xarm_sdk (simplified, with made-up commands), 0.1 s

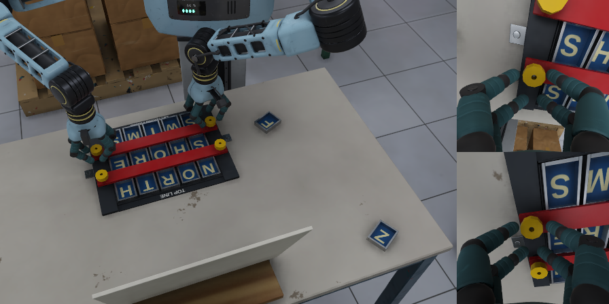R 376 -280 43, 0 0 -100, -18 98 0, 33, tips 18 -25 130, 19 24 131, -19 14 128, -19 -13 127. L 253 -12 41, 0 0 -100, 48 -88 0, 33, tips 19 24 130, 19 -25 131, -19 -13 127, -19 13 127. Base. Camera 1066 32 900, -63 1 -78, 2 100 0
right.set_servo_cartesian([375.8, -279.8, 42.8, 179.8, 0.2, -169.7])
right.set_gripper_position(253)
right.move_thumb(18.0, -25.0, 130.4)
right.move_index(18.6, 24.4, 131.3)
right.move_middle(-18.6, 13.6, 127.6)
right.move_ring(-18.6, -13.4, 127.5)
left.set_servo_cartesian([252.7, -11.8, 41.4, -179.8, 0.0, 28.8])
left.set_gripper_position(248)
left.move_thumb(18.7, 24.3, 130.3)
left.move_index(18.6, -24.5, 130.6)
left.move_middle(-18.6, -13.3, 127.1)
left.move_ring(-18.6, 13.3, 127.3)
base.move(0.0, 0.0, 0.0)

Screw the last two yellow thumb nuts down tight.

right.set_servo_cartesian([371.0, -269.5, 43.0, 179.8, 0.2, -133.7])
right.set_gripper_position(284)
right.move_thumb(19.0, -26.0, 131.4)
right.move_index(18.6, 26.4, 131.3)
right.move_middle(-18.6, 24.6, 130.6)
right.move_ring(-18.6, -24.4, 130.5)
left.set_servo_cartesian([261.7, -19.7, 41.0, -180.1, -0.4, 64.8])
left.set_gripper_position(276)
left.move_thumb(18.7, 26.3, 130.3)
left.move_index(18.6, -25.3, 130.5)
left.move_middle(-18.6, -24.3, 130.1)
left.move_ring(-18.6, 24.3, 130.3)
base.move(0.1, 0.2, 0.0)
